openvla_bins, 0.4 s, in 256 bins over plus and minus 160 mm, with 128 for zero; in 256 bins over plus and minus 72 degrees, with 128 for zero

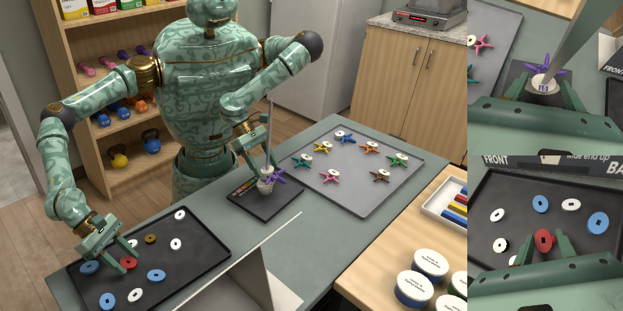R -270 271 879, 64 74 22, -35 54 -77, 42. L 99 37 1047, 49 87 2, -71 42 -57, 65. Base. Camera 1503, -1 -81 -58

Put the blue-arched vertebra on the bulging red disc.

154 83 118 128 120 122 75 120 86 136 134 129 136 150 128 128 128
